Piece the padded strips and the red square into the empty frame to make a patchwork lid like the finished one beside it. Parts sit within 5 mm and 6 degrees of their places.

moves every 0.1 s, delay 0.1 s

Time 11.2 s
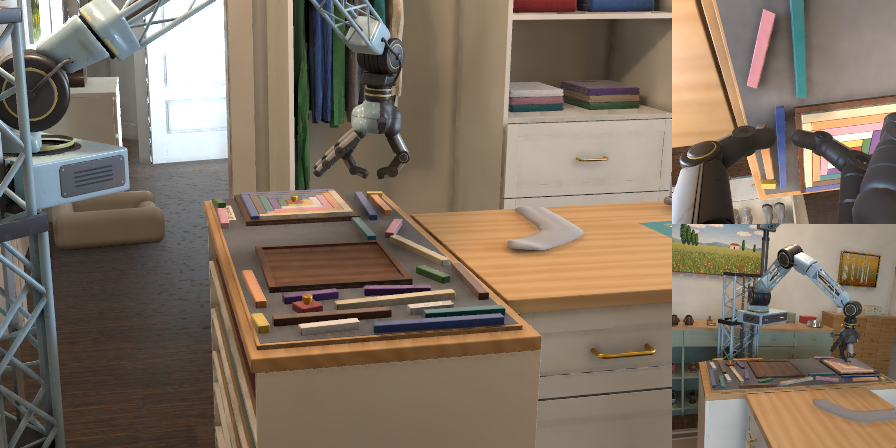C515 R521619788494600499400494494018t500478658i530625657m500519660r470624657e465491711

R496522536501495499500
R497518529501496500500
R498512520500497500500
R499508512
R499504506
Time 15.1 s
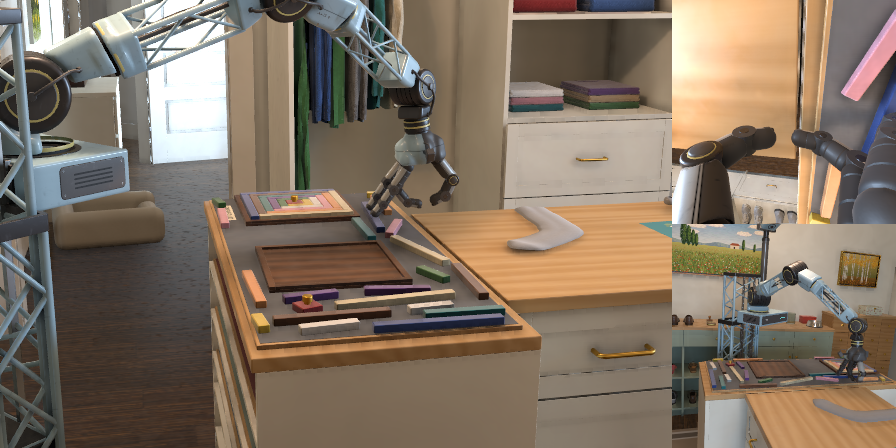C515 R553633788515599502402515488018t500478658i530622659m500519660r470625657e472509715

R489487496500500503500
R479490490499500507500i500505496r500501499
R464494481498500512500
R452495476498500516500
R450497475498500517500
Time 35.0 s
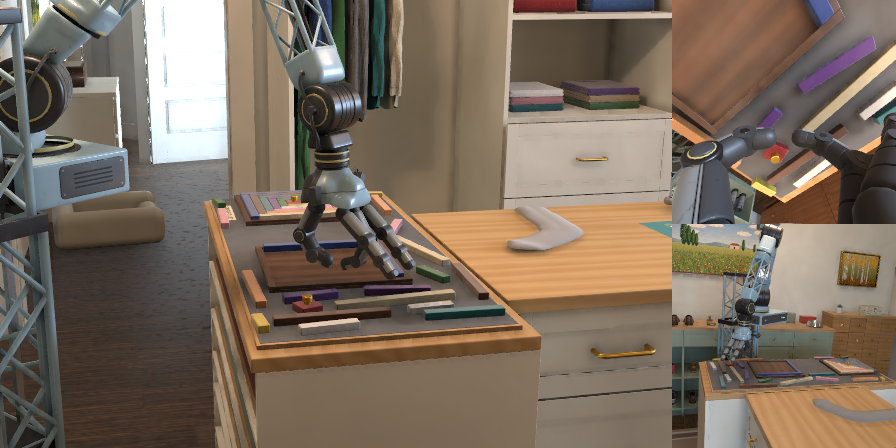C515 R501627641504600497575495434018t500479658i530625657m500520660r470624657e447463681

R506501454500541500500
R506501460500536500500
R504501469500528500500
R503502480499518500500
R502501488499510500500
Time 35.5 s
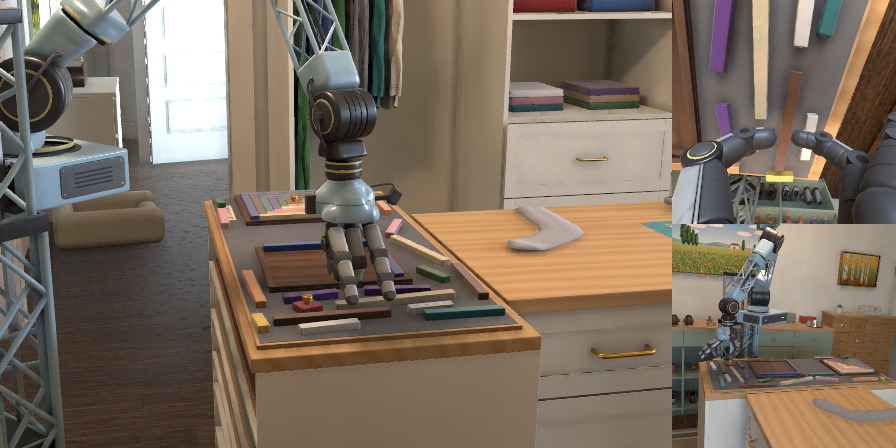C515 R504627623501600496526496403018t500479658i530625657m500520660r470624657e454470681

R500501495499505500500
hold
R500501500
R500501500500499500500
hold
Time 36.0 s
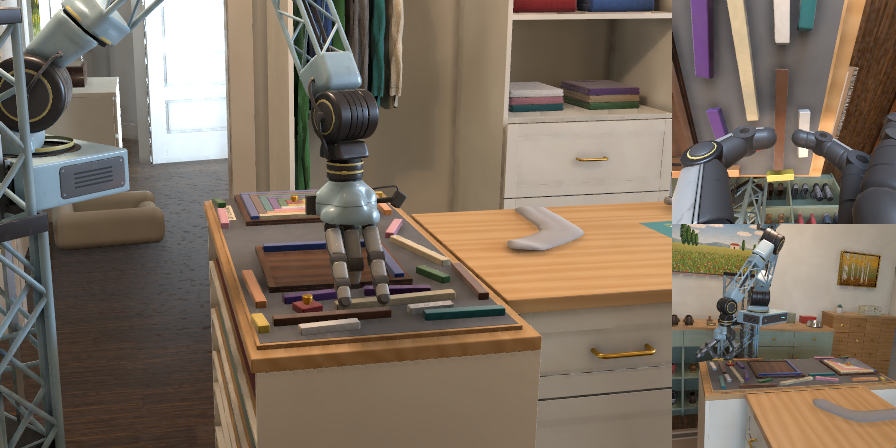C515 R504627621501600495521495402018t500479658i530625657m500520660r470624657e455470681

hold
R494511499
R488521498
R486527498
R488526498500500500500
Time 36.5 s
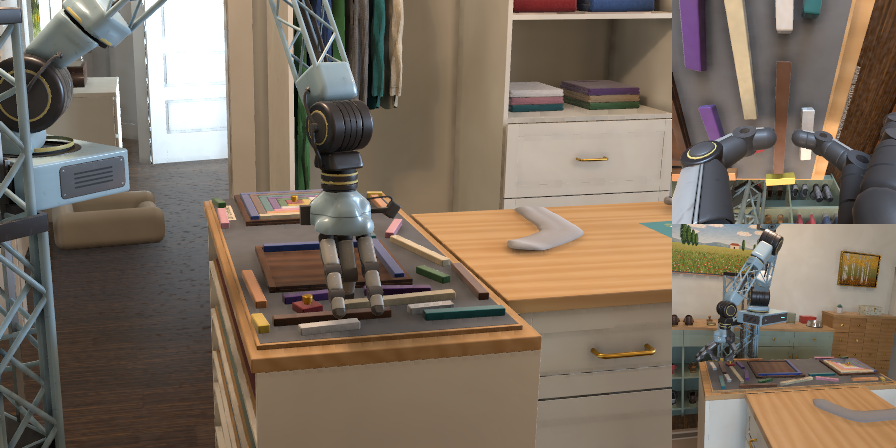C515 R500634621501600495522495403018t500479658i530625657m500520660r470624657e457473678

R492521499
R497514500
R500506500
hold
hold
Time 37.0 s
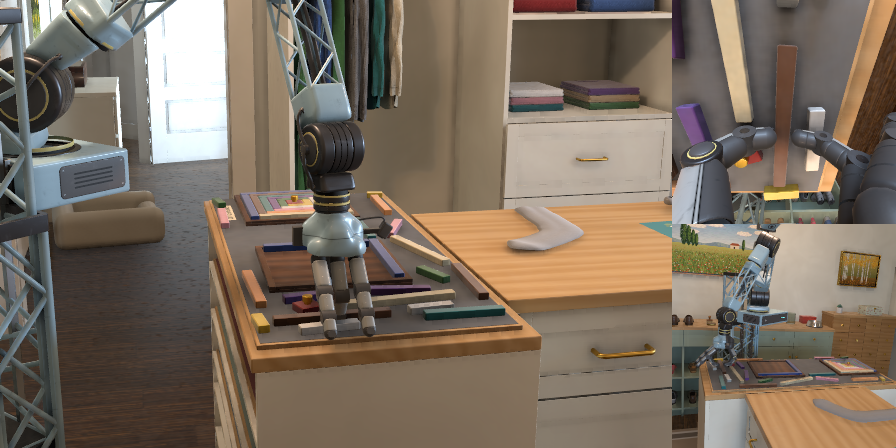C515 R498640621501600495522495403018t500479658i530625657m500519660r470624657e460475675

R500502500
hold
R500502500
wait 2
Rt500503500m500497500
Rt500505500m500495500
hold
Rt500499500m500499500
Rt500500499i500498502m500498498r500498502
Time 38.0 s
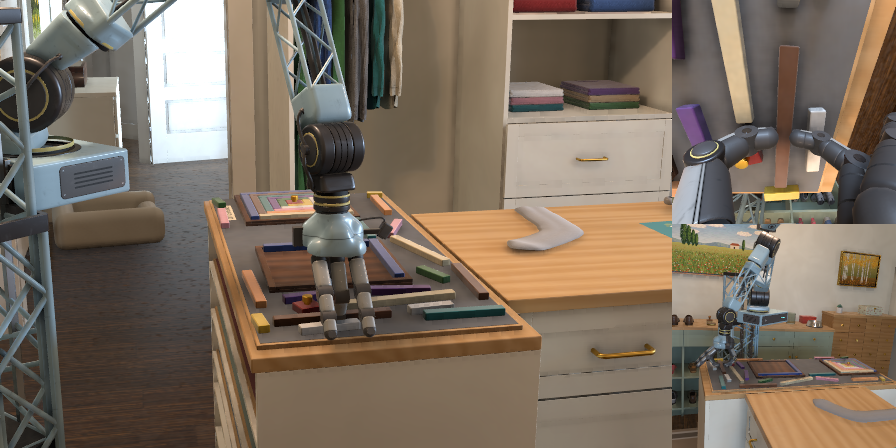C515 R499640621501600495522495403013t500481658i530625657m500517660r470624657e460475675

Rt500501499i500494505m500496498r500493506
R500500500t500502499i500493506
R500496500i500493506r500492506
R500490500i500492506r500492506
R500485500t500503499r500492506
